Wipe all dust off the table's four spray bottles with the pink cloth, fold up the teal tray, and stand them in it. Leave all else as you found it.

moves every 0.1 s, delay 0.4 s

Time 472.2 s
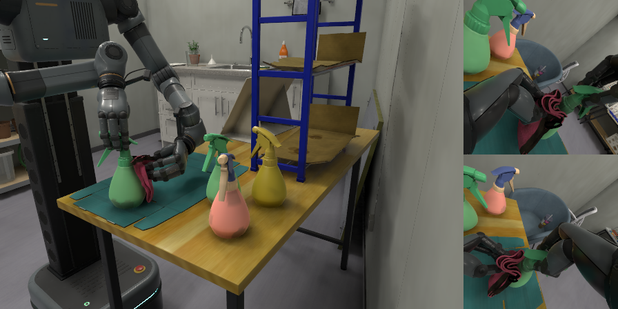C519 R431558440500600498522498402010t513527624i524553626m506555626r487557621e346522422 L443581446418521447444485582006t511474623i523453624m506450626r488456619e432537566

hold
hold
hold
R501505501 L500500500
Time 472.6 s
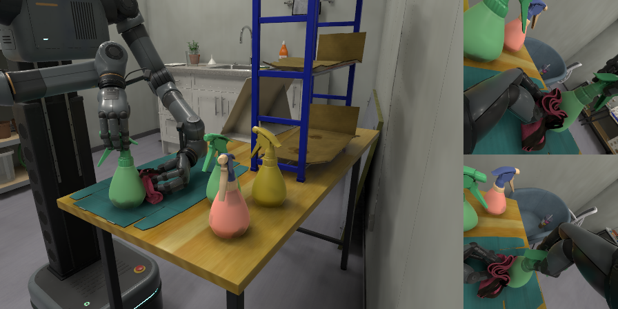C519 R431558440500600499522498402010t513527624i524553626m506555626r487557621e346522422 L443589449419519444441484579005t511474623i523454624m506450626r488457619e429539567

R501502502 L507498505
R502498502502501500500 L515496512500500500500
R506497500501505500500 L520491520497500496500t509465487i499518491m500513493
R510497497500511500500e518493498 L518485526492502491500t508472491i499513493m500510494r500499500
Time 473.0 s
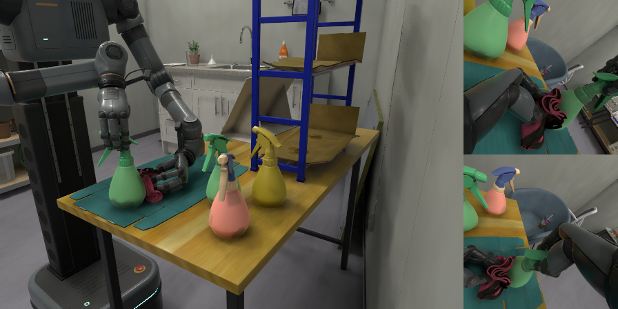C519 R431558440500600498522498402010t513527624i524553626m506555626r487557621e346522422 L443589449420518443440483578005t511474623i523454624m506450626r488457619e429539567

R512498495500516500500e532466480 L513480529487503486500t507480495i499509496m500508496r500498501
R514499492500519500500e538453475 L506478530484504482500t507477494i499511495m500509496
R513499490500520500500e534460485 L502476530482505479500t507472491i499515493m500511494r500500501
R511499492501517500500e526474495 L500475529480505477500t507469489i499517492m500512494r500501499
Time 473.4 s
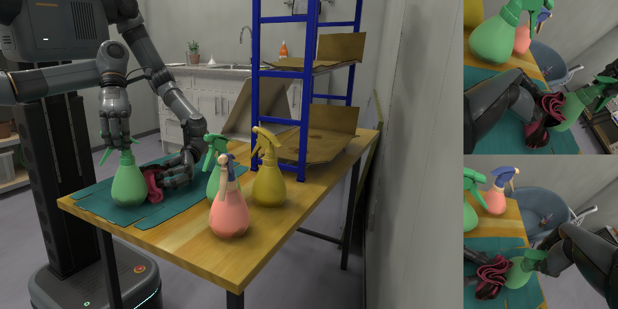C519 R432558440500600500518500402010t513527624i524554626m506555626r487557621e347522423 L448587454420519443440486579005t511474623i523454624m506450626r488457619e430538570

R508500495500513500500e519482498 L497475524479504476500t508465487i498519491m500513493r500502499
R504504498e511489499 L493479514478502475500t508462484i498521489m500514492
R501506499e505494499 L489483500477500473500
R500505499501500500500 L485489485477497472500m500513492
